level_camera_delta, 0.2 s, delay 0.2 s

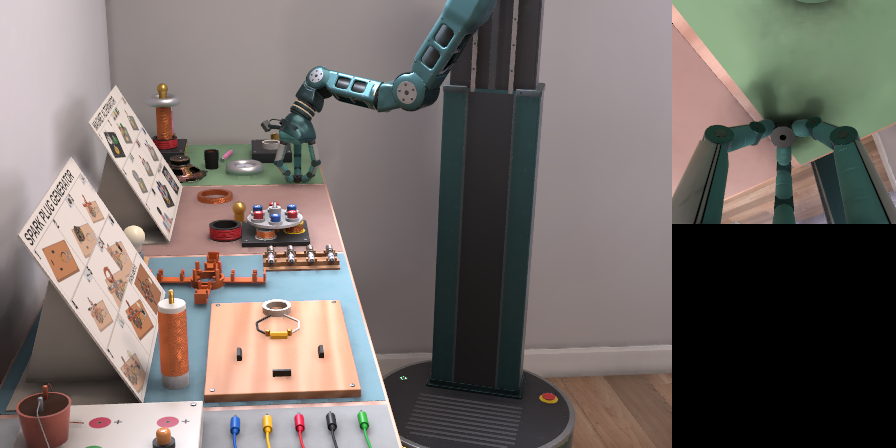R -91 654 2347, 0 100 0, 84 0 54, 24, tips 0 -22 151, 17 10 151, -17 10 151. Base. Camera 1470, 0 31 95, 100 -1 0

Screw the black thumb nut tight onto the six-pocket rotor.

R500486500500500500485t500511495i485491492m515491492 B500500500
